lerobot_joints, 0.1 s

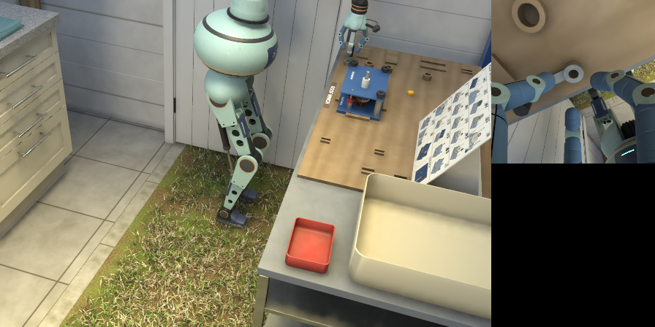R joints -5 24 126 -1 26 155, 381 32 918, -1 0 -100, -86 -50 1, 42, tips 0 -29 147, 25 14 147, -25 14 146. Torso joints 310. Base. Camera 460 -1946 1755, -18 79 -59, 96 27 8
{"j1.pos": -4.7, "j2.pos": 24.2, "j3.pos": 125.7, "j4.pos": -0.9, "j5.pos": 25.6, "j6.pos": 155.3, "grip.pos": 29, "thumb_x.pos": 0.0, "thumb_y.pos": -29.1, "thumb_z.pos": 146.6, "index_x.pos": 24.9, "index_y.pos": 14.0, "index_z.pos": 146.5, "middle_x.pos": -25.2, "middle_y.pos": 14.0, "middle_z.pos": 146.4, "t1.pos": 309.9, "forward.pos": 0.0, "left.pos": 0.0, "turn_left.pos": 0.0}

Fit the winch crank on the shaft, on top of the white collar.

{"j1.pos": -4.8, "j2.pos": 24.2, "j3.pos": 125.5, "j4.pos": -1.1, "j5.pos": 25.8, "j6.pos": 155.5, "grip.pos": 29, "thumb_x.pos": 0.0, "thumb_y.pos": -29.2, "thumb_z.pos": 146.5, "index_x.pos": 24.9, "index_y.pos": 14.6, "index_z.pos": 146.5, "middle_x.pos": -25.3, "middle_y.pos": 14.0, "middle_z.pos": 146.3, "t1.pos": 309.9, "forward.pos": -0.1, "left.pos": -0.1, "turn_left.pos": 0.0}
